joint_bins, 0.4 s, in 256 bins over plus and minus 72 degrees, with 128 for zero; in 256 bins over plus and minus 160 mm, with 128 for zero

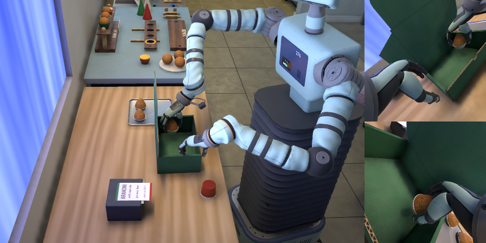R joints 98 35 -109 91 -146 57 -99, 568 -48 64, 0 0 -100, 99 11 0, 47, tips 13 9 105, 18 68 105, 3 68 105. L joints 44 49 -31 98 84 -72 37, 552 171 114, -8 -24 -97, -89 45 -4, 57, tips 13 -5 105, 18 -75 106, 4 -74 106. Torso joints 238. Base. Camera 922 1094 989, -26 -76 -60, -95 30 4

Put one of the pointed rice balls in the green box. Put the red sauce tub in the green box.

120 123 127 120 121 125 132 101 128 128 128 128 128 128 128 128 128 113 132 141 122 149 141 117 233 128 130 128 128 126 128 128 126 128 128 128 128 128
